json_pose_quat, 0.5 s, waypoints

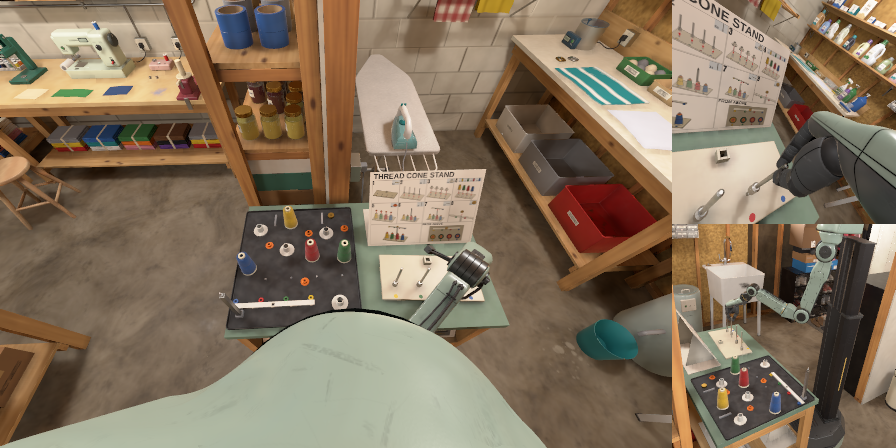R 548 -293 981, 7 -5 -100, 80 -59 8, 0, tips 19 45 149, 22 67 150, 8 54 76, -14 51 68. Base. Head 12 54. Camera 101 14 1747, 57 12 -81, 20 -98 0
{"arm": {"position": [0.548, -0.293, 0.981], "rotation": [0.036, 0.891, 0.452, 0.019], "gripper": 0.000, "thumb": [0.019, 0.045, 0.149], "index": [0.022, 0.067, 0.150], "middle": [0.008, 0.054, 0.076], "ring": [-0.014, 0.051, 0.068]}, "base": [0.000, 0.000, 0.000], "head": [0.201, 0.949]}

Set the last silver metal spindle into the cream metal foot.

{"arm": {"position": [0.548, -0.291, 0.978], "thumb": [0.022, 0.057, 0.145], "index": [0.024, 0.057, 0.147]}}
